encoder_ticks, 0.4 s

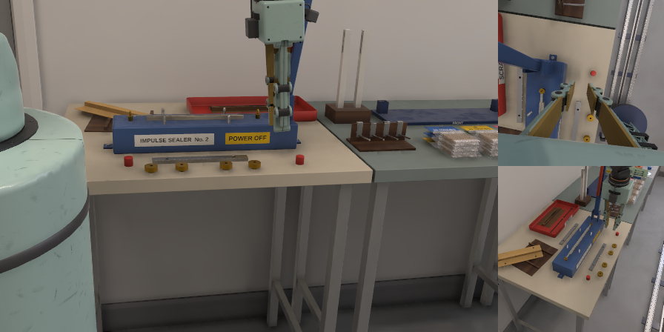R joints 42 44 115 -11 18 58, 549 -492 93, 1 -9 -100, -100 0 -1, 34. Torso joints 164. Base. Camera -530 -194 408, 91 -20 -36, -20 -98 4
2525,2544,3358,1922,2250,2712,34,164,0,0,2048

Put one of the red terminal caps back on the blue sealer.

2559,2570,3368,1772,2204,2825,34,164,0,0,2048
